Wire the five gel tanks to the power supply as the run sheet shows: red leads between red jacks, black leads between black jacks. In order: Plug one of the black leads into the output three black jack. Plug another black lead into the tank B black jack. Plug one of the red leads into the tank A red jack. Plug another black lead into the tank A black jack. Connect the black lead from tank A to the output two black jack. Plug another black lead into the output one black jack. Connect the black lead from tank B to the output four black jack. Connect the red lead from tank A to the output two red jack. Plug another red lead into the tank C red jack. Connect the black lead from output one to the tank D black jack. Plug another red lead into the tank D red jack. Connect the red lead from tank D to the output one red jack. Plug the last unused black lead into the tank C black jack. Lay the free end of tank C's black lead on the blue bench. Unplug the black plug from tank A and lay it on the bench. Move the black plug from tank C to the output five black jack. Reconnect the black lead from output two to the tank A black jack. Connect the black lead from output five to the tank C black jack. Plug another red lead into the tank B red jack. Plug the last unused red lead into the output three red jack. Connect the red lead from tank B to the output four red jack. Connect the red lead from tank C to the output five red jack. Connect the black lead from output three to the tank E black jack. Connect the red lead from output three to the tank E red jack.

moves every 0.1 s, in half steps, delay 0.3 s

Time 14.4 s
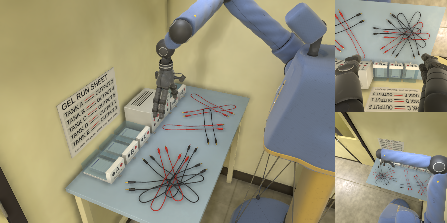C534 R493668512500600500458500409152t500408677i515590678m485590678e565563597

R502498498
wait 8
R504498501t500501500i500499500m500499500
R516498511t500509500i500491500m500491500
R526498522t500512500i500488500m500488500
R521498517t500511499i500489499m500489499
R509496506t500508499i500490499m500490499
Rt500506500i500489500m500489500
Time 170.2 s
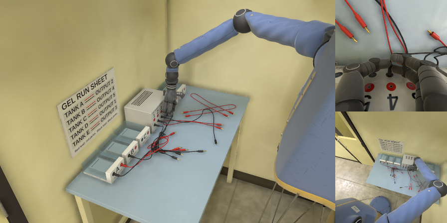C534 R497745605494599490461489409000t500487659i515507660m485512661e595601602

R498496498
R494496501
R491496502
R487496503
R485496505
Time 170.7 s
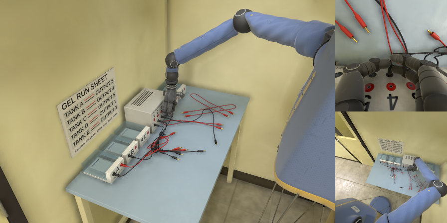C534 R497745605495599490461489409000t500487659i515507660m485512661e595601602

R481494504
R478494506
R474494507
hold
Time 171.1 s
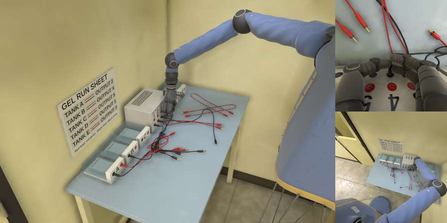C534 R496745605495599490461489409000t500488659i515507660m485512661e594602601

R500498498500500500500
hold
hold
hold
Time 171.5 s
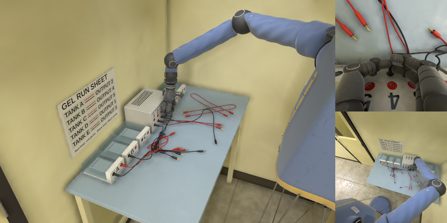C534 R496745606495599490460489409000t500488659i515507660m485512661e593602601

hold
hold
hold
R500496498
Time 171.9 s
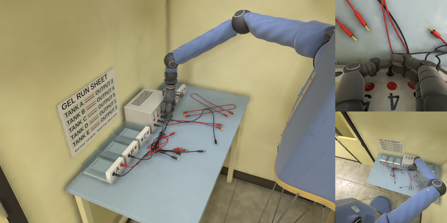C534 R496745606495599490460489409000t500488659i515507660m485512661e593602601

hold
hold
hold
hold
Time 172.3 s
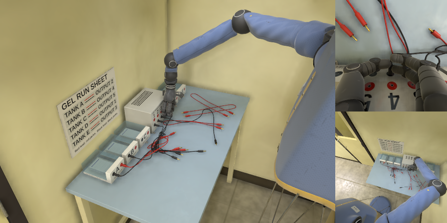C534 R496745606495599490460489409000t500488659i515507660m485512661e593602601

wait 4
Rt500504497m500494497
Rt500500498i500502499m500499498
Rt500494499i500509500m500504499
Rt500492500i500511500m500507500
Rt500492501i500511500m500507500
R501496496i500508500
Rt500499500i500506501m500501500
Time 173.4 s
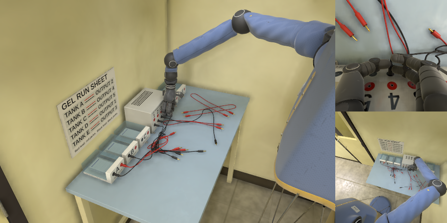C534 R496745606495599490460489409002t500486658i515510660m485513660e593602601

Ri500503501
R501486494i500499500
R504466493i500498500
R504454478502514500500
